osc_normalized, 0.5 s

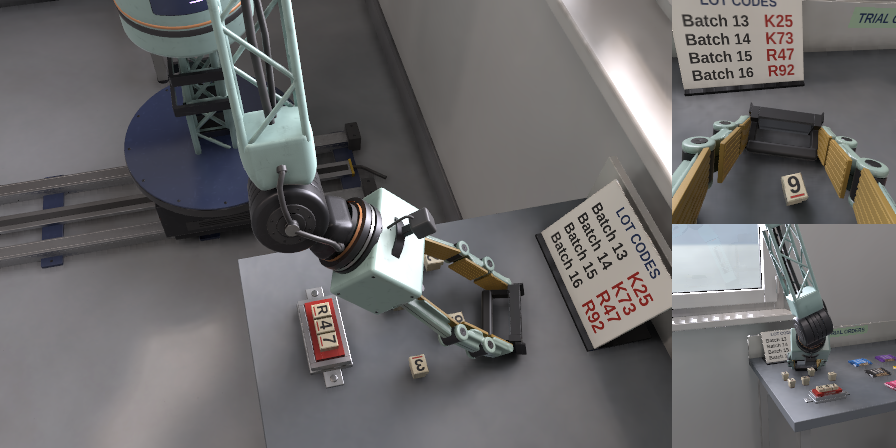R 908 349 30, 26 75 -61, 94 -33 0, 83. Camera 1249 53 836, -54 13 -83, 21 98 1

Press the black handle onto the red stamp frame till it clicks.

[-0.013, -0.116, 0.297, -0.296, -0.139, -0.025, 0.17]
